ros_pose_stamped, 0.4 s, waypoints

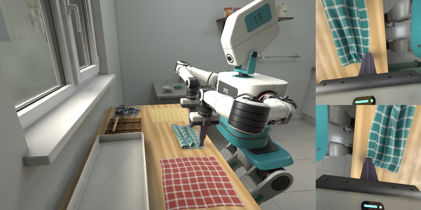R 289 -100 14, 0 9 -100, 100 1 0, 0. L 294 98 14, 1 -9 -100, -100 -1 -1, 0. Base. Camera 561 803 485, -7 -94 -34, -100 8 -1
right_pose: {position: {x: 0.2889, y: -0.0996, z: 0.0142}, orientation: {x: -0.701, y: -0.711, z: -0.033, w: 0.030}}
right_gripper: {position: 0.0000}
left_pose: {position: {x: 0.2936, y: 0.0979, z: 0.0141}, orientation: {x: 0.710, y: -0.702, z: 0.034, w: 0.028}}
left_gripper: {position: 0.0000}
base: {forward: 0.0000, left: 0.0000, turn_left: 0.000}

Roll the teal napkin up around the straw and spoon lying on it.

right_pose: {position: {x: 0.2820, y: -0.0998, z: 0.0127}, orientation: {x: -0.701, y: -0.712, z: -0.031, w: 0.032}}
right_gripper: {position: 0.0017}
left_pose: {position: {x: 0.2860, y: 0.0979, z: 0.0121}, orientation: {x: 0.710, y: -0.703, z: 0.036, w: 0.031}}
left_gripper: {position: 0.0019}
